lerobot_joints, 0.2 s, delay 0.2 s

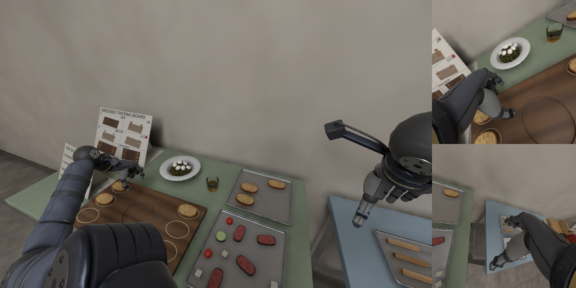R joints 106 10 -82 99 -110 97 -94, 505 58 328, 0 0 -100, 100 0 0, 96, tips 15 -12 123, 21 106 124, 4 106 125, -13 107 122, -28 104 102. L joints -40 39 81 90 73 -82 -20, 181 709 109, 8 -15 -99, -87 -50 1, 43, tips 15 -6 125, 15 -87 125, 6 -43 74, -10 -40 66, -21 -39 59. Torso joints 733. Base. Camera 107 71 619, 54 67 -51, 78 -63 0
{"right_j1.pos": 105.8, "right_j2.pos": 10.2, "right_j3.pos": -82.1, "right_j4.pos": 98.5, "right_j5.pos": -110.1, "right_j6.pos": 96.7, "right_j7.pos": -94.3, "right_grip.pos": 100, "right_thumb_x.pos": 14.9, "right_thumb_y.pos": -12.1, "right_thumb_z.pos": 123.1, "right_index_x.pos": 21.1, "right_index_y.pos": 105.7, "right_index_z.pos": 124.2, "right_middle_x.pos": 4.0, "right_middle_y.pos": 106.3, "right_middle_z.pos": 125.3, "right_ring_x.pos": -12.5, "right_ring_y.pos": 106.7, "right_ring_z.pos": 121.6, "right_little_x.pos": -28.2, "right_little_y.pos": 104.4, "right_little_z.pos": 102.2, "left_j1.pos": -40.0, "left_j2.pos": 39.1, "left_j3.pos": 81.0, "left_j4.pos": 90.0, "left_j5.pos": 73.1, "left_j6.pos": -81.7, "left_j7.pos": -19.9, "left_grip.pos": 45, "left_thumb_x.pos": 15.4, "left_thumb_y.pos": -6.4, "left_thumb_z.pos": 124.5, "left_index_x.pos": 15.0, "left_index_y.pos": -86.5, "left_index_z.pos": 125.5, "left_middle_x.pos": 6.3, "left_middle_y.pos": -43.2, "left_middle_z.pos": 73.7, "left_ring_x.pos": -9.9, "left_ring_y.pos": -40.1, "left_ring_z.pos": 66.1, "left_little_x.pos": -21.2, "left_little_y.pos": -39.1, "left_little_z.pos": 59.3, "t1.pos": 732.9, "forward.pos": 0.0, "left.pos": 0.0, "turn_left.pos": 0.0}

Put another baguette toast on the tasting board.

{"right_j1.pos": 105.8, "right_j2.pos": 10.2, "right_j3.pos": -82.1, "right_j4.pos": 98.5, "right_j5.pos": -110.1, "right_j6.pos": 96.7, "right_j7.pos": -94.3, "right_grip.pos": 100, "right_thumb_x.pos": 14.9, "right_thumb_y.pos": -12.0, "right_thumb_z.pos": 123.1, "right_index_x.pos": 21.1, "right_index_y.pos": 105.6, "right_index_z.pos": 124.3, "right_middle_x.pos": 3.9, "right_middle_y.pos": 106.3, "right_middle_z.pos": 125.3, "right_ring_x.pos": -12.6, "right_ring_y.pos": 106.7, "right_ring_z.pos": 121.6, "right_little_x.pos": -28.2, "right_little_y.pos": 104.3, "right_little_z.pos": 102.2, "left_j1.pos": -33.0, "left_j2.pos": 41.0, "left_j3.pos": 67.0, "left_j4.pos": 101.1, "left_j5.pos": 66.5, "left_j6.pos": -78.4, "left_j7.pos": -1.2, "left_grip.pos": 46, "left_thumb_x.pos": 15.3, "left_thumb_y.pos": -6.2, "left_thumb_z.pos": 124.5, "left_index_x.pos": 15.1, "left_index_y.pos": -85.9, "left_index_z.pos": 125.5, "left_middle_x.pos": 6.3, "left_middle_y.pos": -43.2, "left_middle_z.pos": 74.7, "left_ring_x.pos": -9.9, "left_ring_y.pos": -40.0, "left_ring_z.pos": 66.1, "left_little_x.pos": -21.0, "left_little_y.pos": -39.5, "left_little_z.pos": 59.5, "t1.pos": 732.9, "forward.pos": 0.0, "left.pos": 0.1, "turn_left.pos": 0.0}
